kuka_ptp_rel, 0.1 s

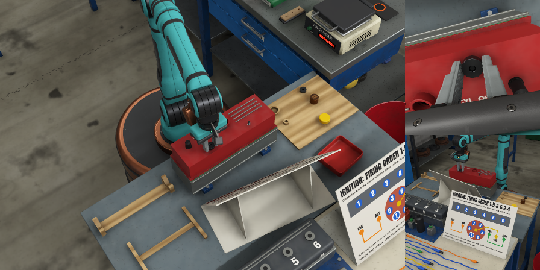R joints 19 -8 99 0 89 165, 545 -164 196, 0 0 -100, -6 -100 0, 26. Camera 1324 -681 1553, -49 31 -81, 61 79 -7

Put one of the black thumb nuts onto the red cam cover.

GRIP(37.2)
